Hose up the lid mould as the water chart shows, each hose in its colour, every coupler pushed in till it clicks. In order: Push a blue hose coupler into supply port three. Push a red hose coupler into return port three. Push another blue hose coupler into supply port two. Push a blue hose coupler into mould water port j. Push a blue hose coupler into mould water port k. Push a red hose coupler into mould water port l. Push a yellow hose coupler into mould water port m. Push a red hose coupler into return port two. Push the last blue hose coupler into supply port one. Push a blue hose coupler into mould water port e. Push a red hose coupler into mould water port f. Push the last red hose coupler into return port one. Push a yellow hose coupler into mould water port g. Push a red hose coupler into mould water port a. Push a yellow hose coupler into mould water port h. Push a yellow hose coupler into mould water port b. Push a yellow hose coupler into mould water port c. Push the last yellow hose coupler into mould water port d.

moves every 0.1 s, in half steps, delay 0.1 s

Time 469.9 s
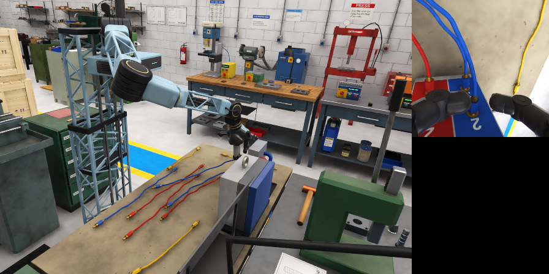C523 R559656551534593517542470586021t500477657i530625657m500521660r470625657e444554482

R428474490496532501500e441502481
R429486488496536501500e444510485
R433496487495536503500e449520491
R438498484495536503500e454524496
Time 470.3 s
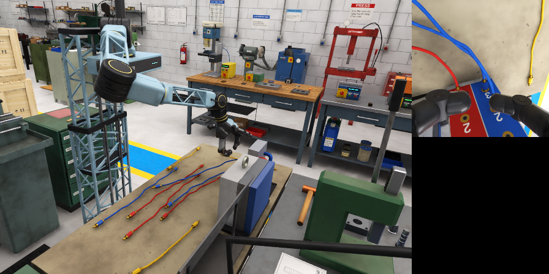C523 R544650549536593505562472573021t500477657i530625657m500521660r470625657e431553478

R442500485495536503500e460524497
R444502485495536503500e465526500
R446502486495536505500e469526501
R446502486497536505500e472526504
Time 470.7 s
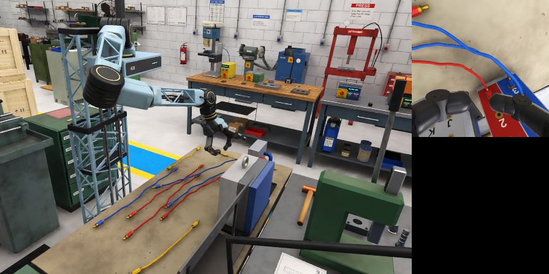C523 R531650545535593492580475555021t500477657i530625657m500521660r470625657e421559477

R448504486497536505500e476526505
R448506484495536505500e483522504
R450504487495536505500e496500499
R450504487497536505500e505482495
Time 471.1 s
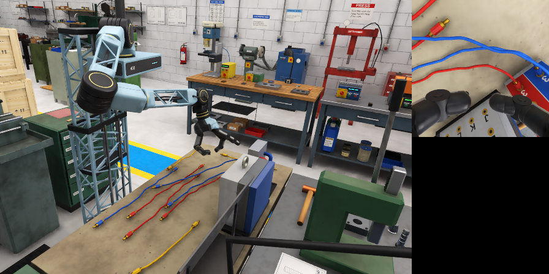C523 R519651542529594481592478531021t500477657i530625657m500521660r470625657e415564478

R450506485496536507500
R450506487496534507500
R450504487496534507500
R450506487498536508500e494504501
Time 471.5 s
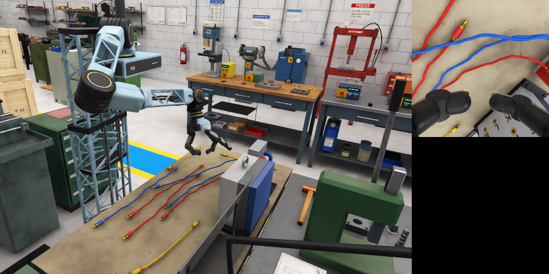C523 R508651538519594473598481506021t500477657i530625657m500521660r470625657e413564478

R450506487499536506500e501486496
R450506485499536506500e496494499
R448506484498536508500e483516504
R448508484498536508500e474522505
